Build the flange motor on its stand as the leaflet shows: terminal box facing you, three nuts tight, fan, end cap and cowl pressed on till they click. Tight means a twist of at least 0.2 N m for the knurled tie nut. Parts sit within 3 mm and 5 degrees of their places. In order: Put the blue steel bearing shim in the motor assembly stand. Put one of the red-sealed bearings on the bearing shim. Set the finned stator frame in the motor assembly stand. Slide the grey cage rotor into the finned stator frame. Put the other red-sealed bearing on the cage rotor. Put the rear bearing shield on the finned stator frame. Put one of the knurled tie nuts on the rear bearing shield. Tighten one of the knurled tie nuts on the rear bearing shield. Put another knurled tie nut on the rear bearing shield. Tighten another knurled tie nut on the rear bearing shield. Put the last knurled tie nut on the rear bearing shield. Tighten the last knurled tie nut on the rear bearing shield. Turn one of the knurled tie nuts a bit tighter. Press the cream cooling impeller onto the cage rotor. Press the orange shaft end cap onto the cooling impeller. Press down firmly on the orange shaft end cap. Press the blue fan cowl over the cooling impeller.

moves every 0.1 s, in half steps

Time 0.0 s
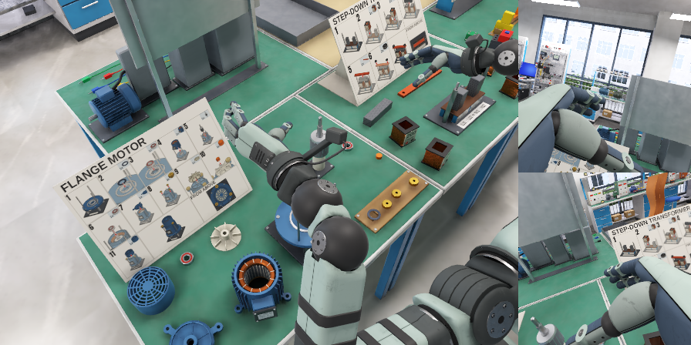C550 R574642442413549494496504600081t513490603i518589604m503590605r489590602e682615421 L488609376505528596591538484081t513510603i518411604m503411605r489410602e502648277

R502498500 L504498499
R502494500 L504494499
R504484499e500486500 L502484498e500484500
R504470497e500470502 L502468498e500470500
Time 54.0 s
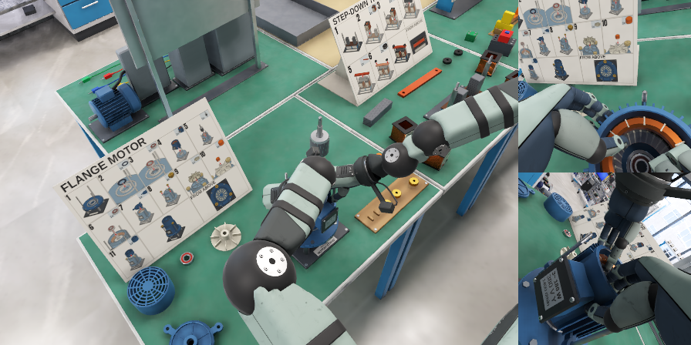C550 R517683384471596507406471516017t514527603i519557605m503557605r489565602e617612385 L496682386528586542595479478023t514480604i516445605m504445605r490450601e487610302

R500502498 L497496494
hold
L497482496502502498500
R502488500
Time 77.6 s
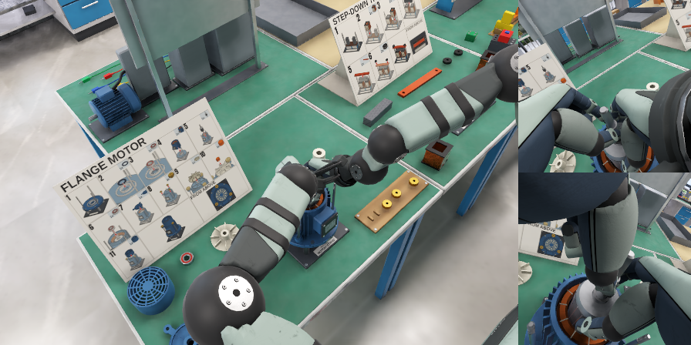C550 R508677386459590487472501596049t513507604i520569605m505569606r492536547e592600379 L507667386538589525555500416001t511470604i513450606m506462553r491464547e478602291

Ri500501500
Rt500501500i500501500m500501500
Rt500499500i500502500m500502500
Rt500496499i500506500m500506500r500499501
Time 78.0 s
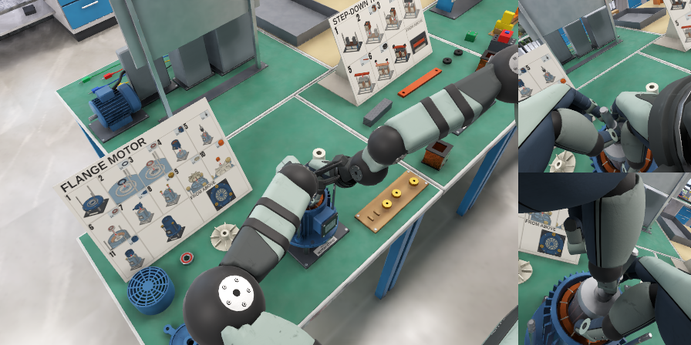C550 R508678386459590487472501596052t513506605i520571605m505571605r492536547e592600379 L508667386538589525555500416001t511470604i513450606m506462553r491464547e478602291

Rt499493499i500508500m500508499r500499504
Rt499496500i500505500m500506500r500499505
Rt499500500m500502500r500500506 Lt509468482
R504496497i500499500m500498500r500499505
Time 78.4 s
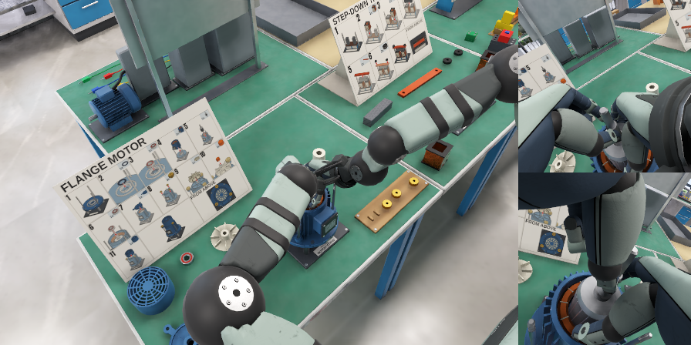C550 R508678386459590487472501596063t512502604i520577605m505578605r492535553e592600379 L508667386538589525555500416001t510470604i513450606m506462553r491464547e478602291

R506494501i500498500
R513490506t500501500m500497500
R522486513r500500501
R537480521
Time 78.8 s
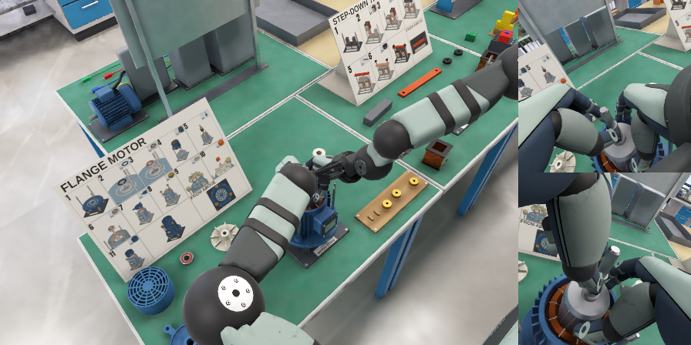C550 R511676389459590487472501596059t512503604i520575605m505575605r492534555e595599379 L507667386538589525555500416001t511470604i513450606m506462553r491464547e478602291

R553474529t500503500
R567476533502500498500t500506500i500496500m500496500 L501492494
R580480535503498495500t500506500i500493500m500493500 L501494496
R591496530505494491500t500506500i500490500m500490500e590514507 L499500496
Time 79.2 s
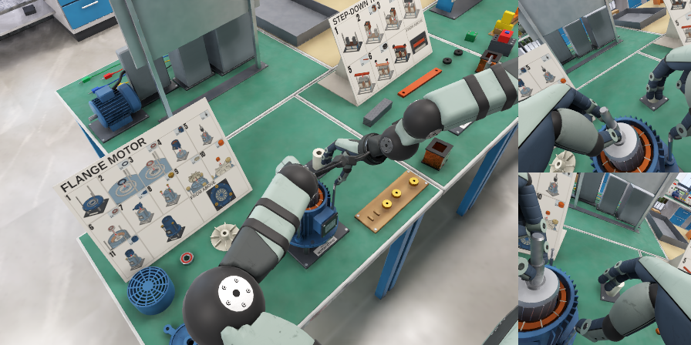C550 R526672397461591488471500596049t512509604i520570605m505570605r492534555e610598381 L508667386538589525555500416001t511470604i513450606m506462553r491464547e478603291

R596516523506490487500t500506500i500495500m500495500 L499508496
R599540514509486479500i500495500m500496500 L499514496t509468481
R594560505512482474500t500504500 L499512496
R588576496514480470500t500505500i500496500m500496499 L497514496
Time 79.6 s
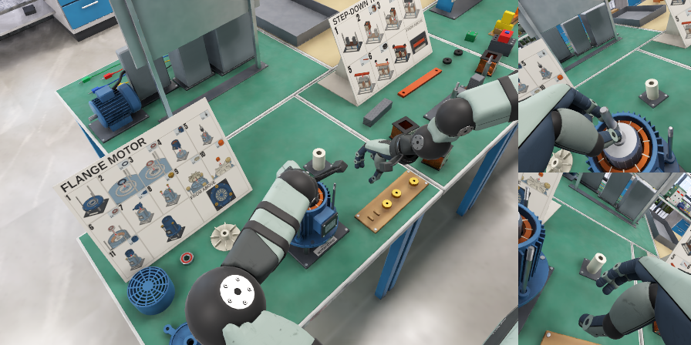C550 R547683400477597491460499592038t512514604i520564605m505564605r492534555e627603381 L508672386538589525555500416001t511470604i513450606m506462553r491464547e478605291

R583584490514480468500t500499500i500499500m501500500 L497516494
R573576488514480472500t500500501i500501500 L499514494
R561564489511484476500i500501500m500501500e517536506 L499504496
R545546492508488483500t500501500e513528504 L499498496
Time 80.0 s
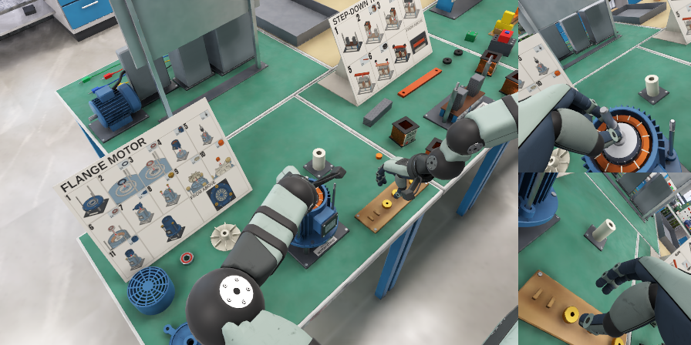C550 R560697399495600497449500586037t512514605i520564605m506564605r492534555e633610382 L507676386538589525555500416001t511470604i513450606m506462553r491464547e478607292

R531530494507492489500
R517514494503496493500 Lt510467481
R505504495502498498500
R499498496
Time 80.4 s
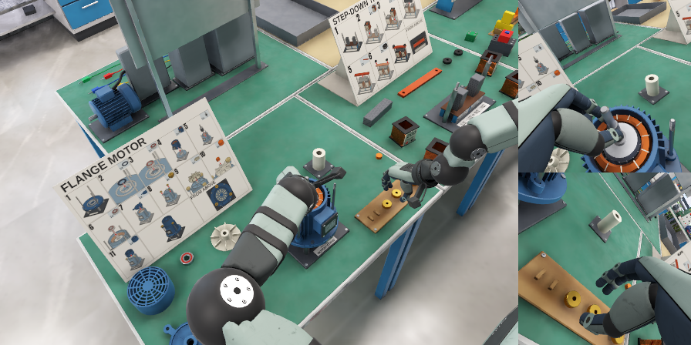C550 R564702399500600500445500584036t512515604i520564605m505564605r492534555e634612382 L507676386538589525555500416001t513470604i513451606m506462553r491464547e478607292

hold
hold
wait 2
R499496494
hold
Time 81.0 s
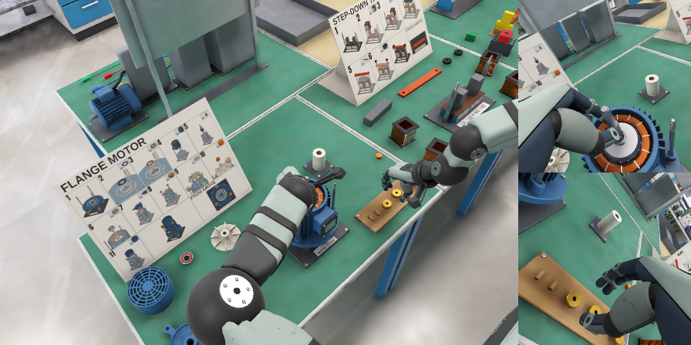C550 R564702398500600500445500584036t512515604i520564605m505564605r492534555e634612382 L507676386538589525555500416001t514471604i513451606m506462553r491464547e478607292

hold
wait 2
L501494496
L501498494
L501504494
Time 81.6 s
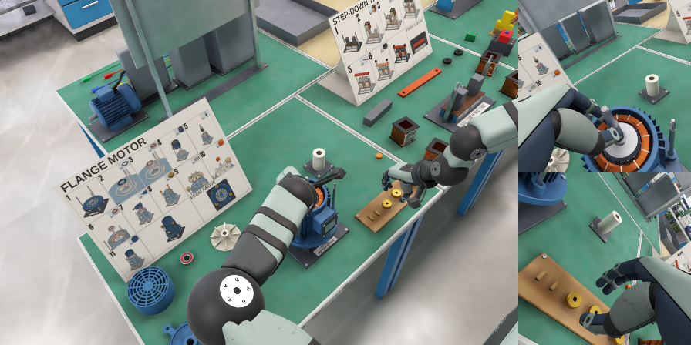C550 R564702398500600500445500584036t512515604i520564605m505564605r492534555e634612382 L507676386538589525555500416001t514471604i513451606m506462553r491464547e478608292

L501504496
L501504496
L501502494
L501502494
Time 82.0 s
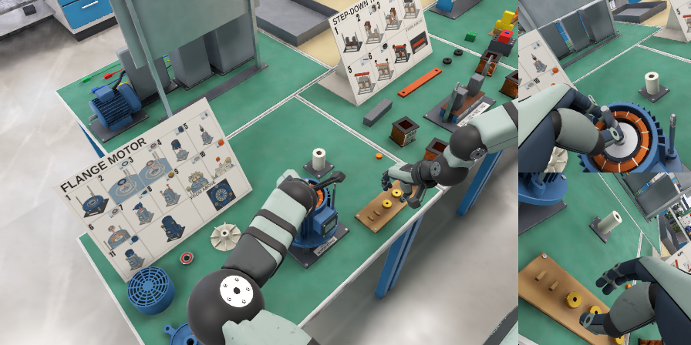C550 R564702398500600500445500584036t512515604i520564605m505564605r492534555e634612382 L507679386538589525555500416001t514471604i513451606m506462553r491464547e477609293

L501490496
hold
Lt506467481i508534478
hold
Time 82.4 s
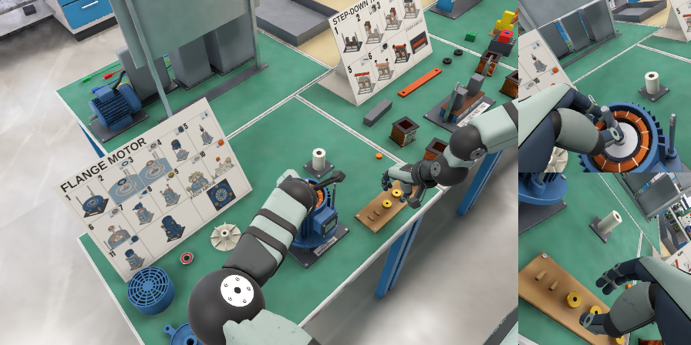C550 R564702398500600500445500584036t512515604i520564605m505564605r492534555e634612382 L507678386538589525555500416001t514471604i513451606m506462553r491464547e478609293

hold
hold
L501496496t503482493i504519492
Lt501500500i500501500
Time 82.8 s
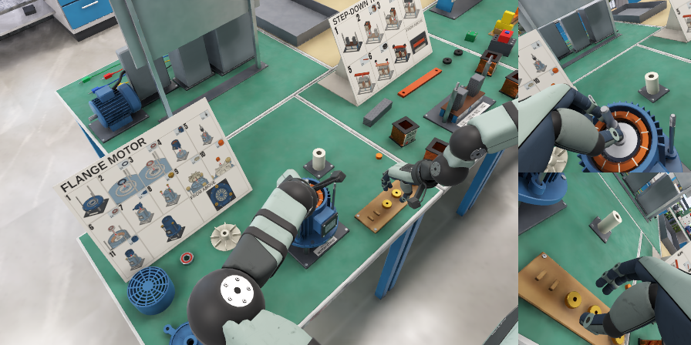C550 R564702398500600500445500584036t512515604i520564605m505564605r492534555e634612382 L507678386538589525555500416002t513471604i513450606m506462553r491464547e478609293

L501494496t500501500i500499500
L501494496
L499498494t500500499i500500499
L497500494t500501500i500499500
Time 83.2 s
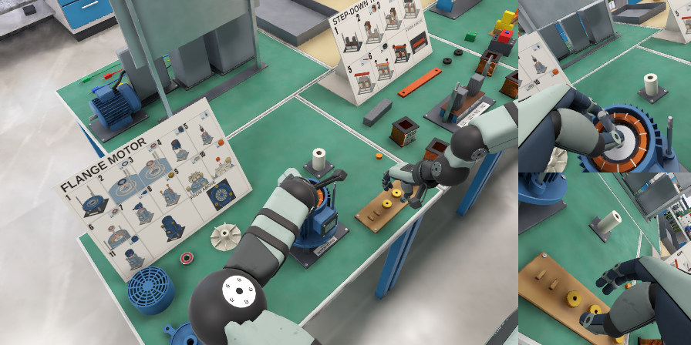C550 R565702398500600500445500584036t512515604i520564605m505564605r492534555e634612382 L508677386538589525555500416005t513473604i513448606m506462553r491464547e478608293

L497498494t501505500i500496500
L495496493t500508500i500491499m500500502r500501504
L490494489i500493499m500501506r500502506
L483492482500500502500t499504500i500496500m500500505r500502507
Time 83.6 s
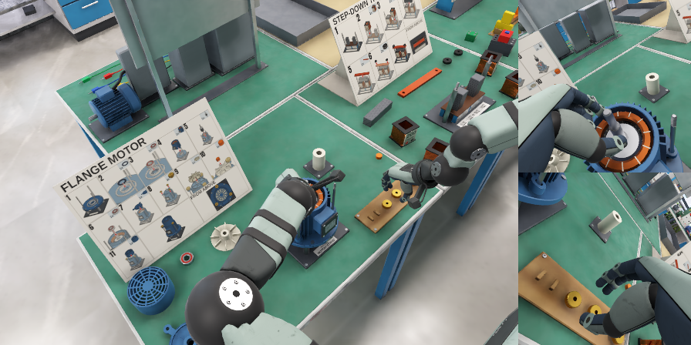C550 R564702398500600500445500584036t512515604i520564605m505564605r492534555e634612382 L506677385538589525555500416015t513480604i513441605m506463556r491466551e477608292

L474484471m500500505
L464474461500502502500i500501500m500500505r500500503
L452466448498504502500
L447464439498504502500m500500502
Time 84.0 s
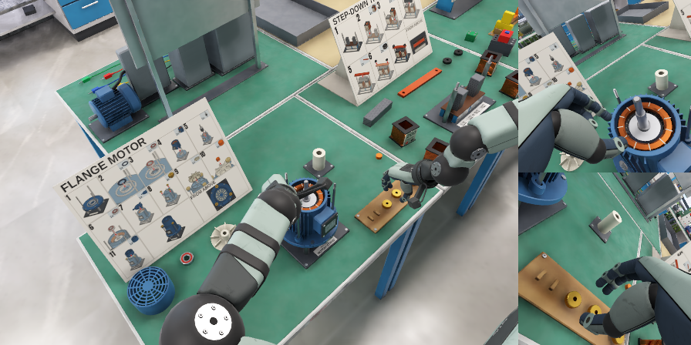C550 R564702398500600500445500584036t512515604i520564605m505564605r492534555e634612382 L500672378537590524554501416016t513481604i513441605m506463561r491466555e472604283

L451468438498504502500m500500501
L458472443498506502500t500499500
L468480458498504502500
L480486471498504502500
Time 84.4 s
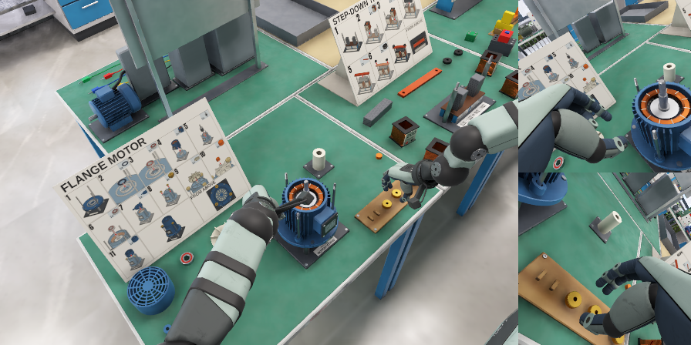C550 R564701398500600500445500584036t512515604i520564605m505564605r492534555e634612382 L490666366537590522551501414015t513480604i513442605m506463562r491466555e467600271

L490494485
L497496494
Le498506502
L502498498
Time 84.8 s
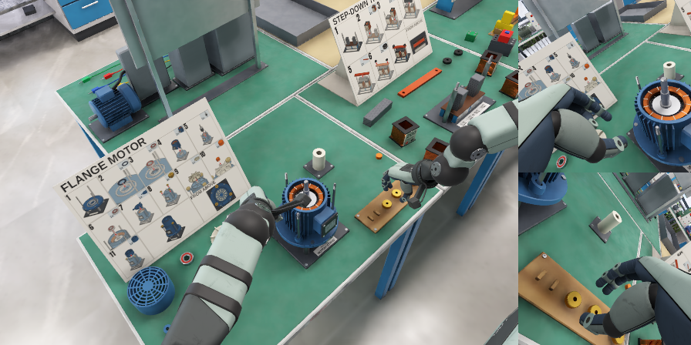C550 R564702398500600500445500584036t512515604i520564605m505564605r492534555e634612382 L489666365536591521550500413015t513480604i513442605m506463562r491466555e466600269

hold
hold
hold
L500500498
hold
L500500498
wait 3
Lt500501501i500498501m500500501
Lt499507502i500491502m499499510
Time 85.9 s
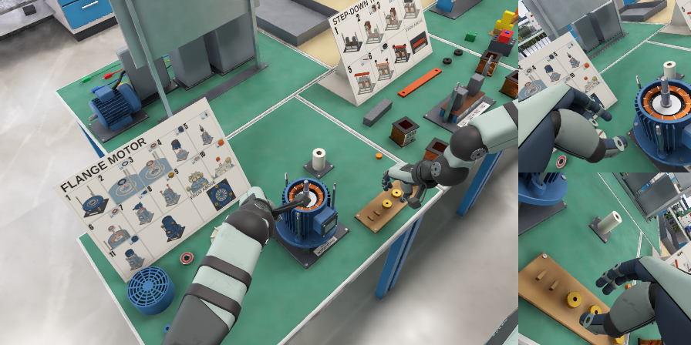C550 R564702398500600500445500584036t512515604i520564605m505564605r492534555e634612382 L489666365536591521550500413015t513480604i513441605m506463562r491466555e466600269

Lt499518502i503482502m498489529
Lt500525499i505478500m498468539
Lt501523497i505481497m500452531
Li505487497m501463515
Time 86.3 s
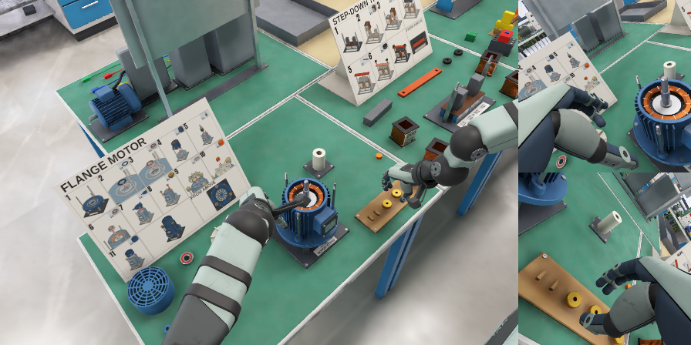C550 R564702398500600500445500584036t512515604i520564605m505564605r492534555e634612382 L489666365536591521550500413054t512500606i516420607m503445598r491466555e466600269

Lm502477502
Lt500503499m501489499
hold
hold
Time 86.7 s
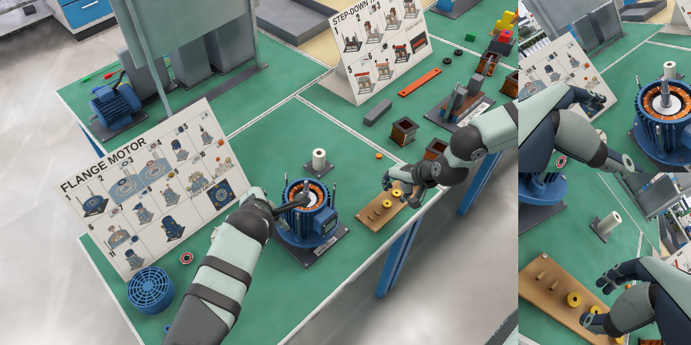C550 R564702398500600500445500584036t512515604i520564605m505564605r492534555e634612382 L489666365536591521550500413081t513510603i520412605m505411605r491466555e466600269

L492504497500498502500t500492501i500503501m500505500
L479512497498498502500t500488501i500507500m500509500
L461522497497496505500t500486501i500510500m500511500
L445530498495496507500i500510499m500511500
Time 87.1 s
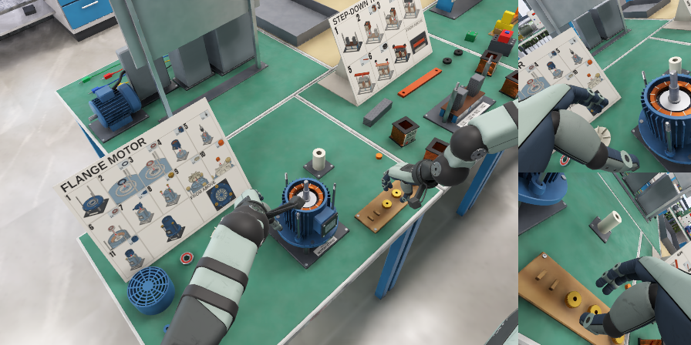C550 R564701398500600500445500584036t512515604i520564605m505564605r492534555e634612382 L485669365534592521551500414068t513500604i520419605m505419605r491466555e466602269

L427542498493494509500t500494500i500510500m500507500
L413554498491492511500t500495500i500505500m500505500
L403562498488492516500t500495500i500503500m500501500
L399564498488492518500t500484499i499507500m500507500r500500499
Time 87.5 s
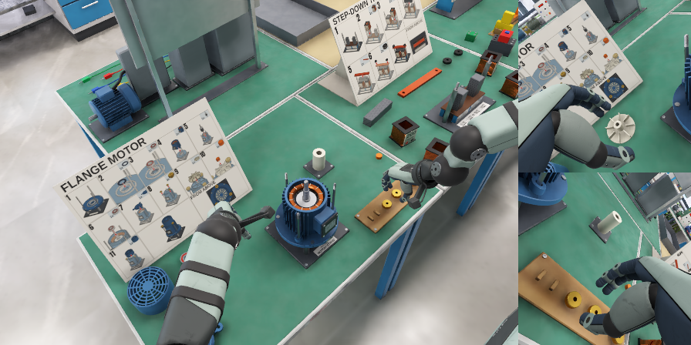C550 R564701398500600500445500584036t512515604i520564605m505564605r492534555e634612382 L469678365527595517555499416054t513493604i520428605m505426605r491466555e465606272

L399566498488490518500t500499500i500502500m500503500r500500501
L401570498487490520500e508546543
L405566499487492520500r500500501e513548547
L411564498487492520500e517552550
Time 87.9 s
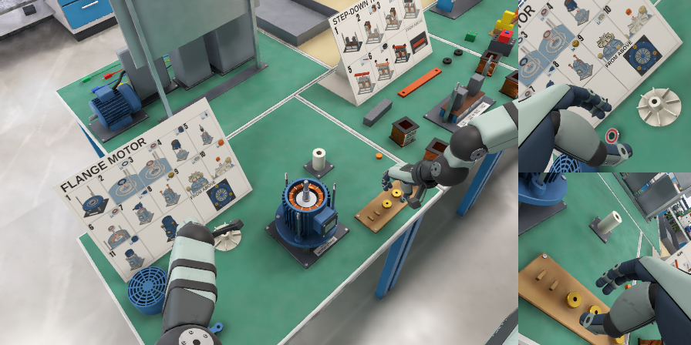C550 R564701398500600500445500584036t512515604i520564605m505564605r492534555e634612382 L445694365512599507561499420048t513490604i520430605m505430605r491466556e467614280

L425552498488494518500e518552544
L441542496492494513500e517548538
L459530496495496509500
L475518497497496507500
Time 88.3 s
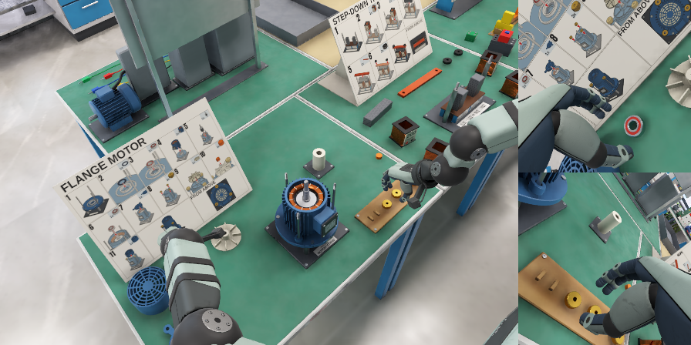C550 R564701398500600500445500584036t512515604i520564605m505564605r492534555e634612382 L431704365502600501564500423049t513491604i520430605m505430605r491466556e470623287

L490508497
hold
hold
hold
hold
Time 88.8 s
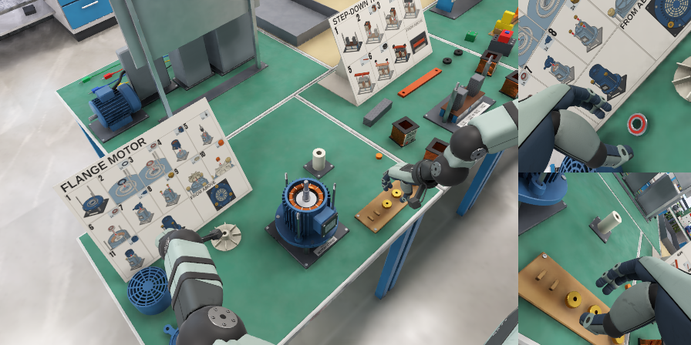C550 R564701398500600500445500584036t512515604i520564605m505564605r492534555e634612382 L429705365500600500564500423049t513491604i520430605m505430605r491466556e471625288

L500508502
L499520506
L498538512498502500500
L496548515
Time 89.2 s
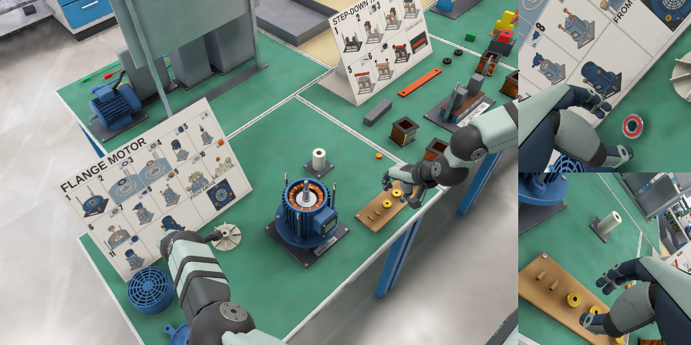C550 R564701398500600500445500584036t512515604i520564605m505564605r492534555e634612382 L429711368500600499564499423049t513491604i520430605m505430605r491466556e473629291

L500550512
L499540506
L500526500
L502512498
